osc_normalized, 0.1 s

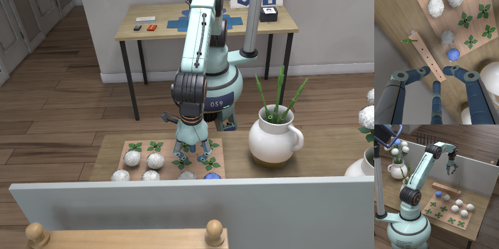R 525 -259 270, -9 0 -100, -22 98 2, 31, tips 0 -23 147, 20 12 146, -20 12 146. Base. Camera 1179 -424 930, -76 18 -63, 28 96 -6

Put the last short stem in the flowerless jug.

[0.017, -0.139, -0.051, 0.011, -0.017, 0.000, 0.57, 0.000, 0.000, 0.000, 0.000, 0.000, 0.000, 0.000, 0.000, 0.000, 0.000, 0.000, 0.000]
